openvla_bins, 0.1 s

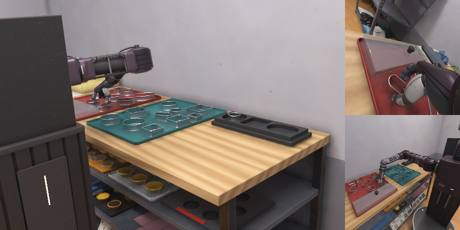R -309 -45 1591, 5 96 29, -95 -4 30, 43, tips 13 12 105, 20 67 105, 5 68 105, -8 34 56, -18 33 50. Base. Camera 428, -5 -96 -29

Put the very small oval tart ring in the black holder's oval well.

128 128 128 128 128 128 114 128 132 128 128 124 128 128 120 128 128 128 128 128 128 128 128 128 128
